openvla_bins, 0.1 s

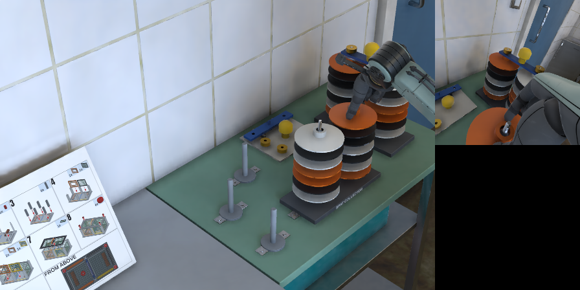R 342 -96 1787, -27 69 67, 42 -54 73, 25, tips 20 25 149, 20 85 150, 8 53 79, -13 51 70. Base. Camera 1213, -3 -81 -59

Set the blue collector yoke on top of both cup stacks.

128 128 128 128 128 128 59 128 129 128 128 127 129 128 128 130 128 127 131 128 128 128
